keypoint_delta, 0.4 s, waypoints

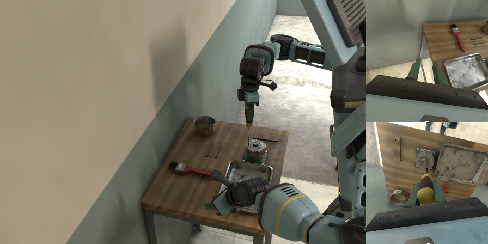R 206 826 1200, -1 100 0, 7 0 -100, 29. L 36 874 798, -51 71 49, 69 -1 72, 31. Base. Camera 1053, -4 57 82, 100 7 0

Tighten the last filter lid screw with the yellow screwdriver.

R503501503519500466480500537 L500500500 B500500500
